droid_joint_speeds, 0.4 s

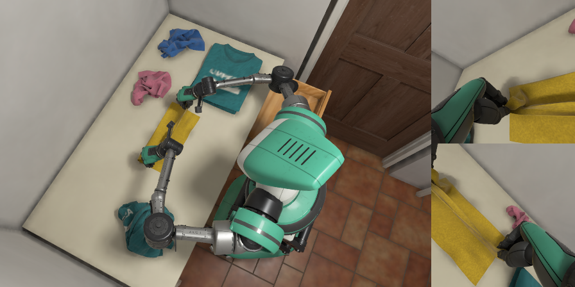R joints 54 55 -46 113 51 -72 33, 543 -197 893, 0 1 -100, 97 23 0, 0, tips 13 43 124, 21 50 126, 2 47 125, -13 47 121, -27 49 109. L joints 106 30 -108 103 56 -82 104, 552 81 881, 1 1 -100, -91 -42 -1, 0, tips 16 -42 124, 22 -52 126, 5 -46 125, -13 -47 121, -28 -49 109. Torso joints 217. Base. Camera 136 351 2187, 15 -32 -93, -89 -45 2

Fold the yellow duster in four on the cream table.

[-0.24, 0.12, -0.03, 0.19, -0.19, 0.14, 0.22, 1.00, 0.000, 0.000, 0.000, 0.000, 0.000, 0.000, 0.000, 0.000, 0.000, 0.000, 0.000, 0.000, 0.000, 0.000, 0.000, -0.10, -0.02, -0.04, 0.12, -0.08, -0.15, 0.32, 1.00, 0.000, 0.000, 0.000, 0.000, 0.000, 0.000, 0.000, 0.000, 0.000, 0.000, 0.000, 0.000, 0.000, 0.000, 0.000, 0.000, 0.000, 0.000, 0.000]
